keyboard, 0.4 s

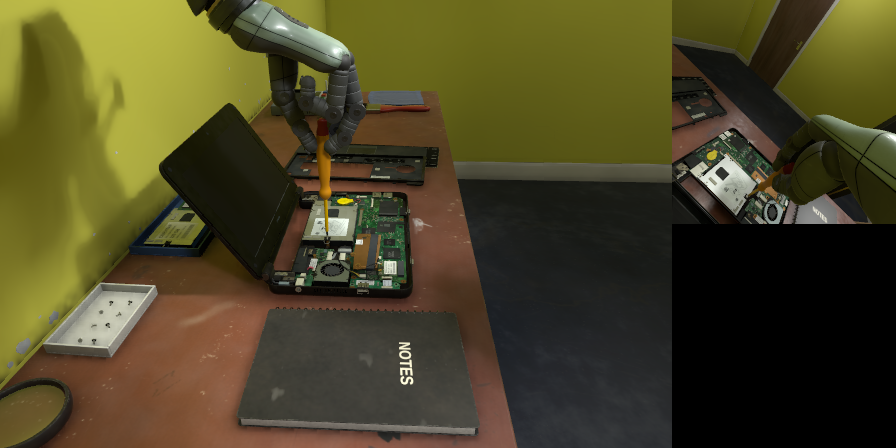R -27 194 567, 7 100 -2, 100 -7 4, 4, tips 20 44 148, 30 66 150, 8 69 150, -14 52 67. Camera 359, -2 49 87, 100 4 0

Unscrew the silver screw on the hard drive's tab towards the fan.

> f1 w1 x4
